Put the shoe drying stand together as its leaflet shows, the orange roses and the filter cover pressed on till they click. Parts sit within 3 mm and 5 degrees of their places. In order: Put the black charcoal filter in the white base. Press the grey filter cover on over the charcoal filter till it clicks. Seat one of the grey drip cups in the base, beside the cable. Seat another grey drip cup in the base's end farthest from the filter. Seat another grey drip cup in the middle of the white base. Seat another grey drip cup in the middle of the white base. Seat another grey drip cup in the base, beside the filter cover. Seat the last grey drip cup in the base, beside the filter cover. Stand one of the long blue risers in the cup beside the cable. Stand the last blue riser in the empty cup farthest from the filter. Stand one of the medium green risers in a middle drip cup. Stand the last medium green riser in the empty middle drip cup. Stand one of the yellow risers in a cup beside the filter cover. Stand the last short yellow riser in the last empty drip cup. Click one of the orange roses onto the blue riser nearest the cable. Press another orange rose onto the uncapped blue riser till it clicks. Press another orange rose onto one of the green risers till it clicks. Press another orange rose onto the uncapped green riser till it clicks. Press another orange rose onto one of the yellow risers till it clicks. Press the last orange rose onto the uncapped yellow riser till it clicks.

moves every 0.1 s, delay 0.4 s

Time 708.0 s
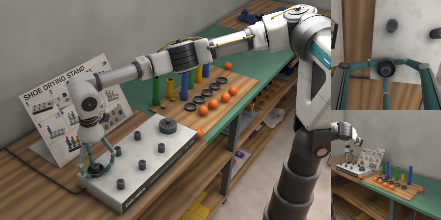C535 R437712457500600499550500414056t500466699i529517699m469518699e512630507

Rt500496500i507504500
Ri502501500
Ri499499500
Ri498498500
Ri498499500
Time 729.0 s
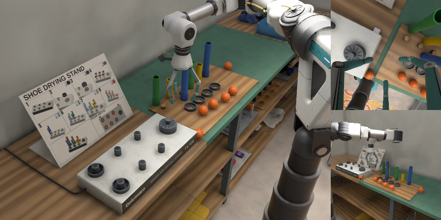C535 R515696547499600500561500580082t500452699i541524699m459523699e586604601

R515544528501487500500
R509538515501493500500
R504525505
R502513500
hold
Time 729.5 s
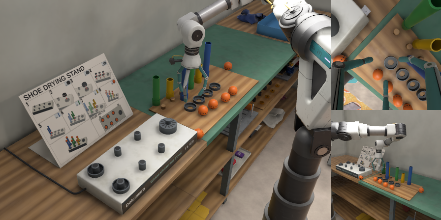C535 R525709567500600499532501595082t500452699i541524699m459523699e597597603

hold
hold
hold
hold
hold
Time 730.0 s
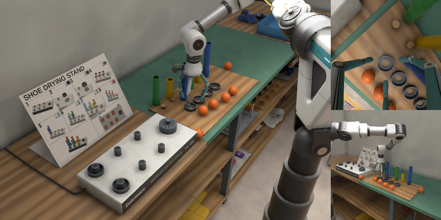C535 R527717570500600500528500596082t500452699i541524699m459523699e595598603

R500500498
hold
hold
R501500499
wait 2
R502509499t500505500i496498500m504498500
R502517499500499500500
R502522499t500505500i496498500m504498500
R501520499t500505500i496498500m504498500
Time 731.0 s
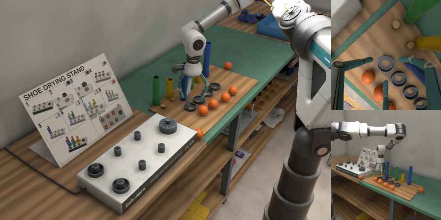C535 R526717570500600500528500596082t500452699i541524699m459523699e595599602

R501513499t500505500i496498500m504498500
Rt500504500i496498500m504498500
Rt500504500i496498500m504497500
Rt500504500i496498500m504497500
Rt500504500i496498500m504497500
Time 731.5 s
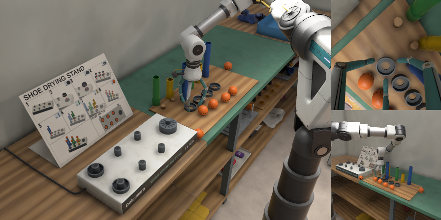C535 R526724570500600500528500596068t500461699i535520699m465520699e593601602

Rt500504500i496497500m505498500
Rt500504500i496497500m505498500
Rt500500501i500499500m501500500
Rt500504500i494497499m506496499
Rt500508498i488494497m511493497
